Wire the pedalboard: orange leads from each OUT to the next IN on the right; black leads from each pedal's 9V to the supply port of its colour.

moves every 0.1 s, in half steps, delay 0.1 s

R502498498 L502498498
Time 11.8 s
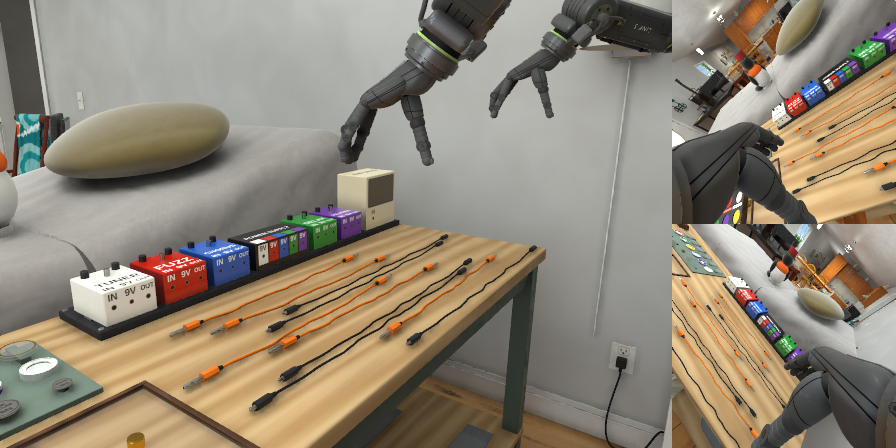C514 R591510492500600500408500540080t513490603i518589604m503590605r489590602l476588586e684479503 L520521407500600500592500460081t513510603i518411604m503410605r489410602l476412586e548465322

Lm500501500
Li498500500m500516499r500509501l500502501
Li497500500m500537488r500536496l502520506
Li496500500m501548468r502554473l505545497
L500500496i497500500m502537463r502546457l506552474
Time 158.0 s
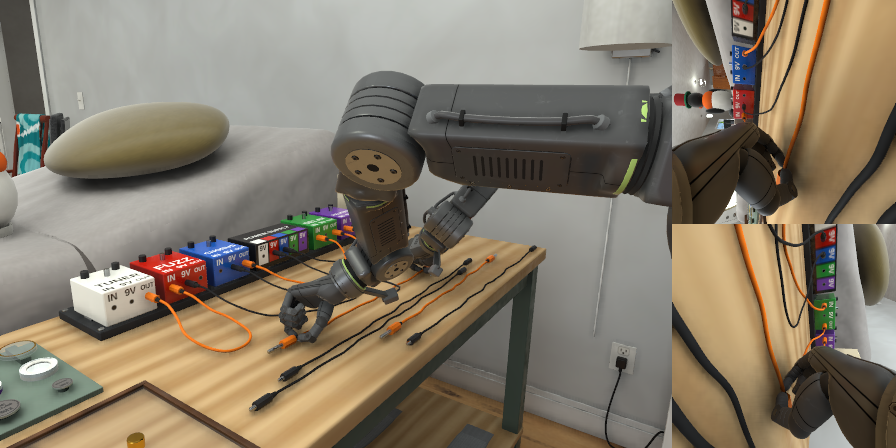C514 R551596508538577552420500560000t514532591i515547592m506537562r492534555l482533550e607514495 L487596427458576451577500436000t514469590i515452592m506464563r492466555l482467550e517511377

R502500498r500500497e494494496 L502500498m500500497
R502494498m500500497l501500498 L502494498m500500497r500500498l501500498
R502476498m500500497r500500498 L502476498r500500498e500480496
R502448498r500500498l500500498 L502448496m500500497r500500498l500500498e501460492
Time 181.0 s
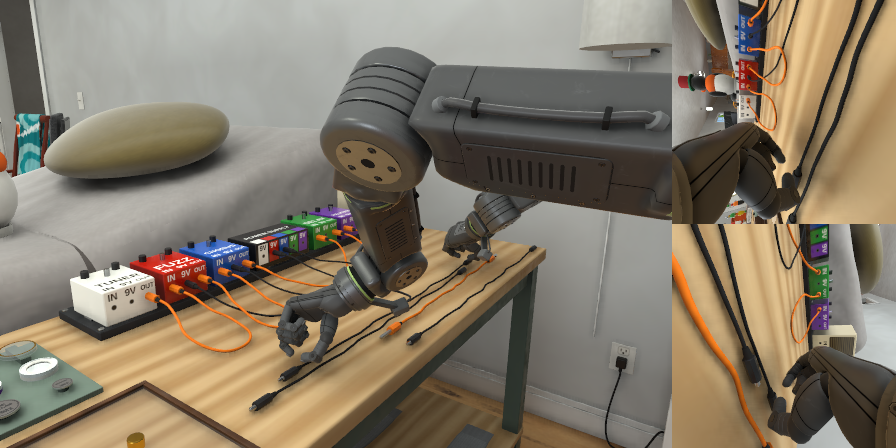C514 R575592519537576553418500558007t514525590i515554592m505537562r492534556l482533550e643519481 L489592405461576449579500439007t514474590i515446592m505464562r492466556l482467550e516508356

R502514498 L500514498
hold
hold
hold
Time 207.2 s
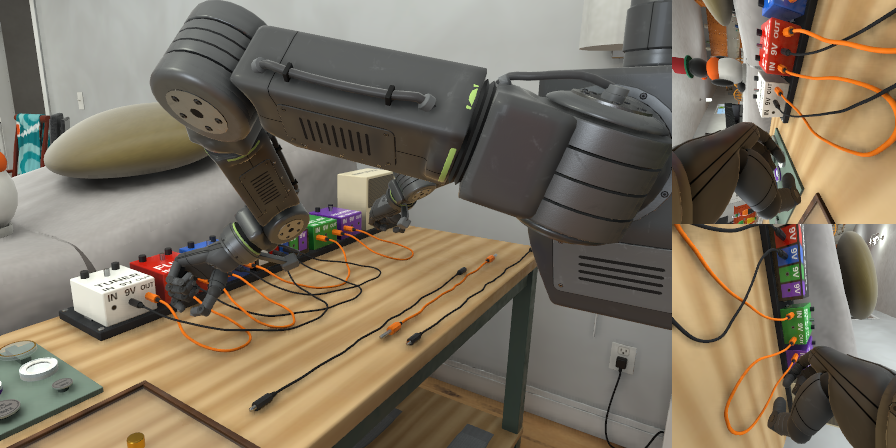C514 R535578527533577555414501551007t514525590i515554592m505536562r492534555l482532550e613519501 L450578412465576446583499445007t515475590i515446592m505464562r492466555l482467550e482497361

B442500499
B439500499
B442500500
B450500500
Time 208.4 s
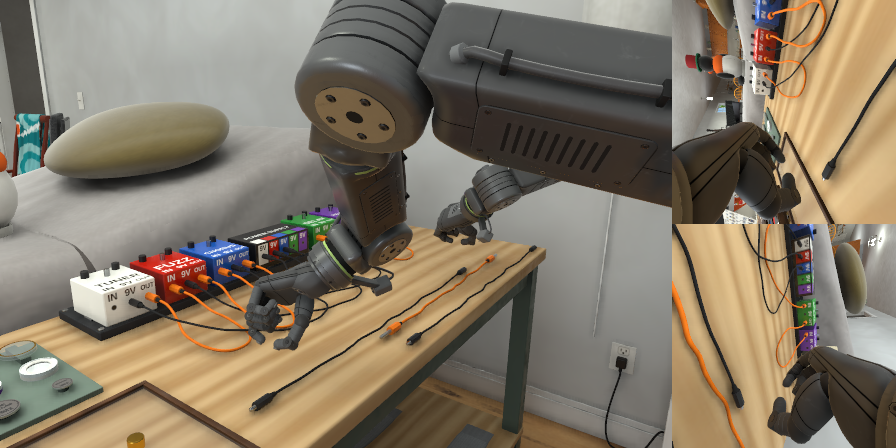C514 R567578503533577555414500551007t514525590i515554592m505536562r492534555l482532550e645519477 L482578389465576446583499445007t515475590i515446592m505464562r492466555l482467550e513497338

hold
hold
R500520500500504500500 L500520500500502500500
R500540500500506500500 L502540498500504500500
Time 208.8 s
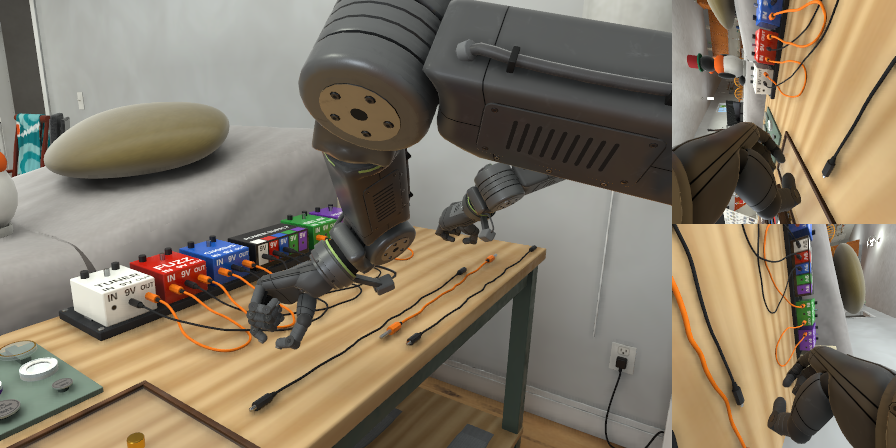C514 R568577503533577555414500551007t514525590i515554592m505536562r492534555l482532550e645519477 L482578388464576446583500445007t515475590i515446592m505464562r492466555l482467550e513497338

R500560502500508500500 L502560498500506500500
R498566502500508500500 L500568500502508500500
R500566502500510500500 L500566500502508500500
R500560500500508500500 L502560498502508500500e499538514
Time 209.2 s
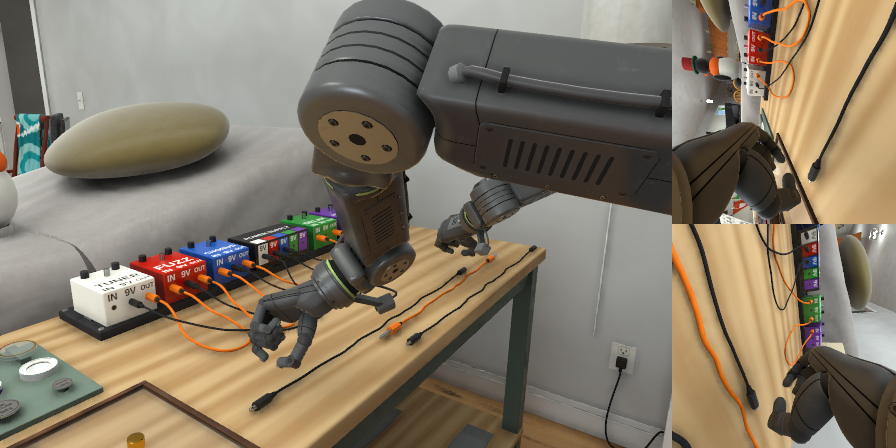C514 R568585504535577554416500554007t514525590i515554592m505536562r492534555l482532550e642523477 L482585389463576447582500442007t515475590i515446592m505464562r492466555l482467550e513502340

R500548498 L502548498e501530514
R500536498 L502536498e503522516
R500524498 L500524498e501518510
R502514498 L500516498
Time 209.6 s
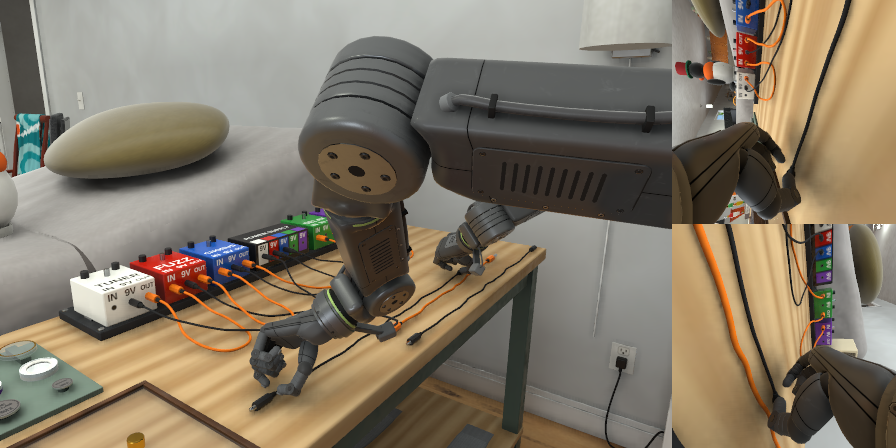C514 R567594504537577552418501557007t514525590i515554592m505536562r492534555l482532550e639527476 L482594389461577449580500440007t515475590i515446592m505464562r492466555l482467550e512507342

hold
hold
R500504498500502500500i500499500 Li500501500
hold
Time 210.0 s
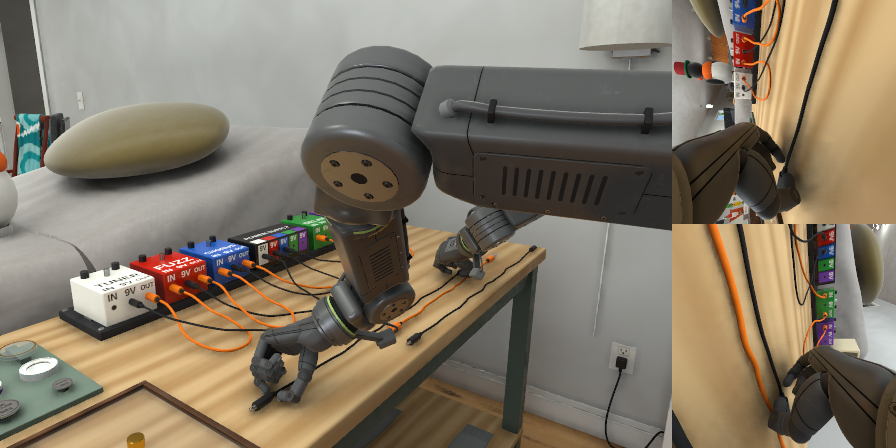C514 R568596504537577553418500557007t514525590i515554592m505536562r492534555l482532550e638528476 L482596389461577449580500440007t514475590i515446592m505464562r492466555l482467550e513509342

hold
Lt500499501
R502502498t501501500i500498500
R504502496
R506500494t501504500i501495500 Lt501496500i501505500
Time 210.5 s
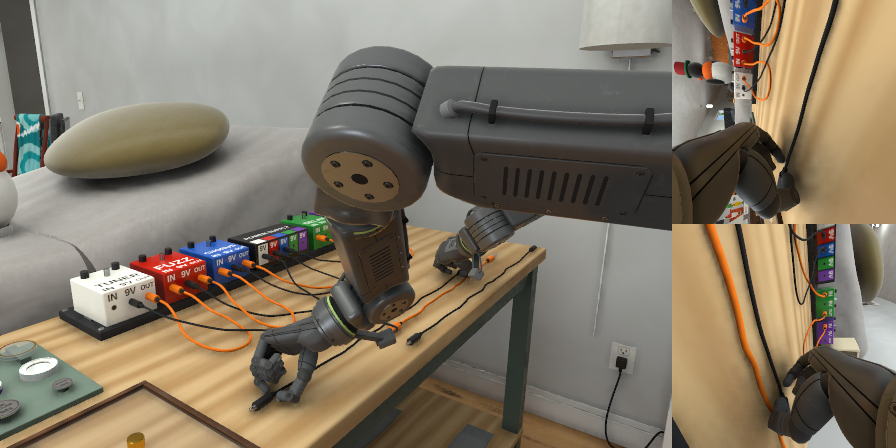C514 R568596504537577552419500558007t514525590i515554592m505536562r492534555l482532550e638528476 L482596389461577449580500440007t514474590i515446592m505464562r492466555l482467550e513509342

hold
Ri501495500
Ri500495500 Li500505500
Rt500502500i500495500 Lt500498500i500505500
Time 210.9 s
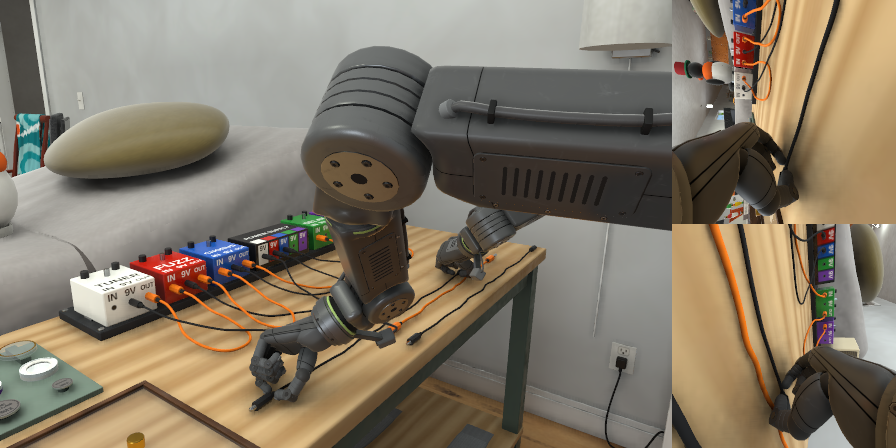C514 R568596503537577552419500558002t514528590i515550592m505536562r492534555l482532550e638528476 L482596389461577449580501440002t514471590i515450591m505464562r492466555l482467550e513509342

Rt500503500i500495500 Lt500498500
Rt500504500i500495500 Lt500497500i500505500
Ri501495500 Lt500496500
Rt501501499i501498499 Lt500501500i500501500
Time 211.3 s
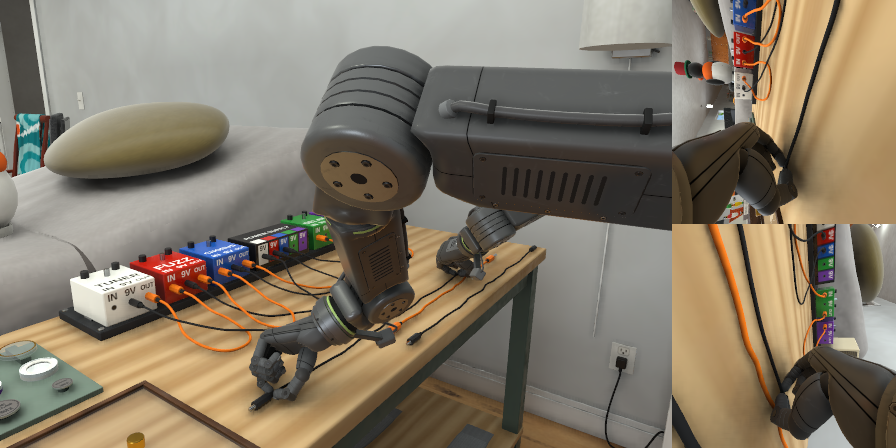C514 R568596503537577552419500558000t514530591i516546592m505536562r492534555l482532550e639528476 L482596389461577449580501440000t514469591i515453592m505464562r492466555l482467550e513509342

Rt501504497i501495497m500500499r500500498l500501498 Lt501497498i501503498m500500499r500500499l500500499
Rt501505497m500500497l501500498 Lt501495497i501505497m500500497r500500497l500500498
Rr500500497 Li501505498l501500498
R500498498m500500497l501500498 L502500496m500500497l501500498
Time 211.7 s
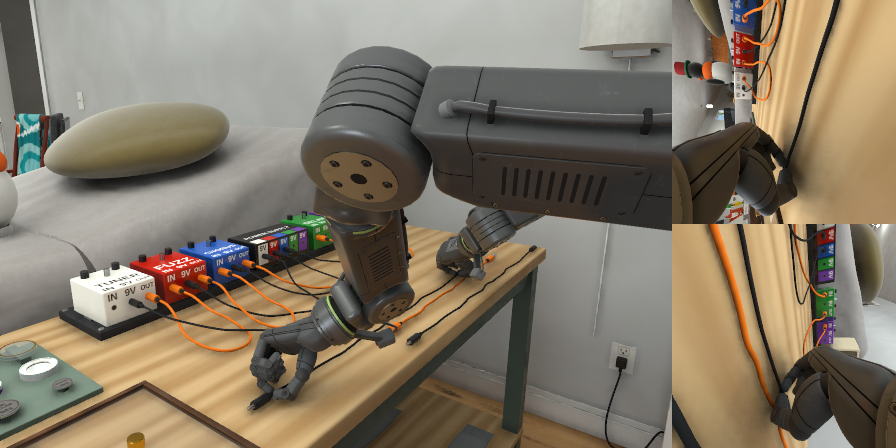C514 R568596503537577552419500558000t514530590i516546591m505536560r492534554l482533548e639528476 L482596389461577449580501440000t514469590i516453591m506464561r492466554l482467549e512509342

R502492498m500500497r500500498 L502494496m500500497r500500498l501500498
R502474498r500500498l500500498 L502476496r500500498
R502446498t501504498i501496498m500500497r500500498l500500498e508474505 L502448496
R500416498t501503499i501497499m500501498r500501498e517458507 L500416498t501497498i501504498m500500498r500500498l500500498
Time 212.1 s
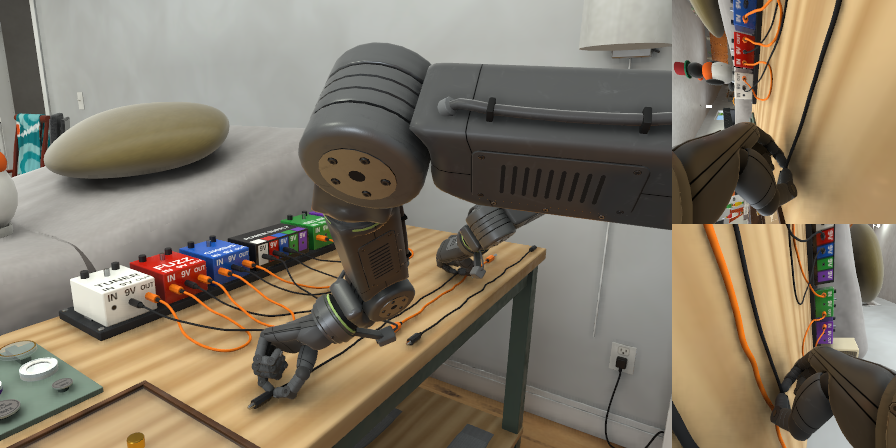C514 R568594503537577552418500558000t514530591i516546592m505536557r492534551l482533546e639527476 L482594389461577449580500440000t514469591i516454592m506464557r492466551l482467547e512508342

R500390498m500501500l500501499e519450508 L502390496t501497499i501503499r500499499l500499499
R500376498l500501500e518440505 L502376498i500503499m500499499e502452476
R502368498r499501500e514422503 L500370498m500500501e511420463
R502374498e508412499 L500372498e516420469
